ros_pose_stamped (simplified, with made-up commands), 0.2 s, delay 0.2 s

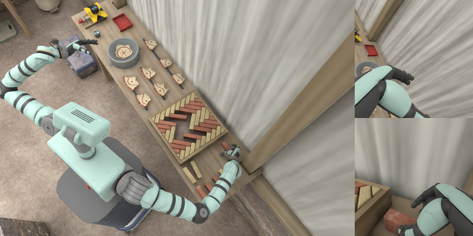R 558 -408 864, 20 62 -76, 95 -31 0, 24, tips 13 14 104, 13 65 105, 6 36 63. L 377 332 1322, 56 -82 -10, -74 -55 38, 81, tips 13 10 103, 18 -89 104, 3 -89 105. Base. Camera 20 -487 2343, 30 26 -92, 65 -76 0
right_pose: {position: {x: 0.5580, y: -0.4075, z: 0.8641}, orientation: {x: -0.757, y: -0.553, z: -0.282, w: 0.203}}
right_gripper: {position: 0.0241}
right_thumb: {thumb_x: 0.0125, thumb_y: 0.0138, thumb_z: 0.1045}
right_index: {index_x: 0.0125, index_y: 0.0648, index_z: 0.1055}
right_middle: {middle_x: 0.0055, middle_y: 0.0363, middle_z: 0.0629}
left_pose: {position: {x: 0.3774, y: 0.3319, z: 1.3225}, orientation: {x: 0.711, y: -0.214, z: 0.520, w: 0.422}}
left_gripper: {position: 0.0806}
left_thumb: {thumb_x: 0.0127, thumb_y: 0.0103, thumb_z: 0.1033}
left_index: {index_x: 0.0178, index_y: -0.0890, index_z: 0.1043}
left_middle: {middle_x: 0.0034, middle_y: -0.0895, middle_z: 0.1053}
base: {forward: 0.0000, left: 0.0000, turn_left: 0.000}

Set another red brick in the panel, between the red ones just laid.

right_pose: {position: {x: 0.5575, y: -0.4078, z: 0.8513}, orientation: {x: -0.757, y: -0.553, z: -0.282, w: 0.203}}
right_gripper: {position: 0.0165}
right_thumb: {thumb_x: 0.0125, thumb_y: 0.0188, thumb_z: 0.1045}
right_index: {index_x: 0.0125, index_y: 0.0588, index_z: 0.1055}
right_middle: {middle_x: 0.0055, middle_y: 0.0363, middle_z: 0.0630}
left_pose: {position: {x: 0.3772, y: 0.3318, z: 1.3226}, orientation: {x: 0.711, y: -0.214, z: 0.520, w: 0.422}}
base: {forward: 0.0000, left: -0.0001, turn_left: 0.000}
